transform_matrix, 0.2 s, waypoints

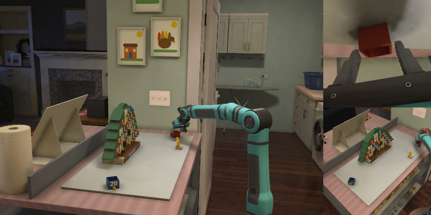R 650 -469 58, 47 -48 -74, 71 70 0, 59. Base. Camera 71 1576 638, 31 -93 -19, -95 -32 2
matrix: -0.522 0.714 0.466 0.650 0.530 0.700 -0.479 -0.469 -0.669 -0.003 -0.744 0.058; gripper: 0.059
base: 0.000 0.000 0.000

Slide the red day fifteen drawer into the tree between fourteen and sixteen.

matrix: -0.522 0.714 0.467 0.658 0.529 0.700 -0.480 -0.478 -0.669 -0.003 -0.743 0.043
